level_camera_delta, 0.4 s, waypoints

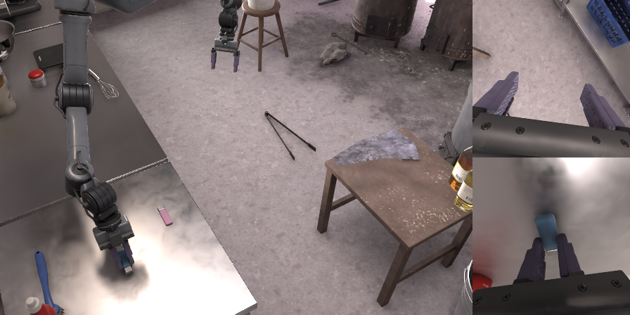R -345 1060 657, 19 92 -35, 88 0 48, 23. L -89 1110 1676, -12 90 -41, -96 0 29, 94. Base. Camera 1990, -2 71 71, 100 3 0

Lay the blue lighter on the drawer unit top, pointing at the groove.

R487460506514534495478 L500500500 B500500500
